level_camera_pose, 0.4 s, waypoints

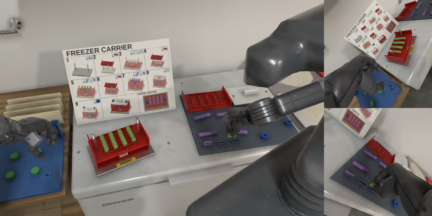R 257 711 615, 1 100 -2, -18 2 98, 0, tips 15 39 124, 23 53 125, 6 53 125, -10 41 57, -21 39 52. L -331 588 447, 0 100 1, -24 1 -97, 31, tips 15 -24 124, 23 -70 125, 6 -70 125, -10 -40 66, -21 -39 60. Base. Camera 782, 0 69 72, 100 0 0
R564678404501600498482502598000t500500500i500500500m500500500r500500500l500500500 L417647362500600501476501403031t500500500i500500500m500500500r500500500l500500500 B500500500

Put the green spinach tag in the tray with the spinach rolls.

R539670399507599491475511596000t502513495i498494497m500494497r499501499l500501499 L417647362500600500476500403031r500501499
